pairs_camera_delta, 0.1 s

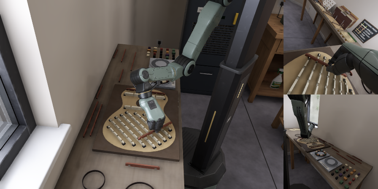R 65 163 1092, -2 81 58, 50 51 -70, 0, tips 20 47 149, 22 67 151, 8 54 76, -14 52 67. Base. Camera 865, 5 -79 -61

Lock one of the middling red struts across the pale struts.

position x=-1 y=+13 z=+3 rotation rx=-0.6 ry=-0.5 rz=-0.5 thumb thumb_x=+1 thumb_y=+9 thumb_z=-3 index index_x=+1 index_y=-9 index_z=-3 middle middle_x=+0 middle_y=+0 middle_z=+0 ring ring_x=+0 ring_y=+0 ring_z=+0 | base forward=+0 left=+0 turn_left=+0.0
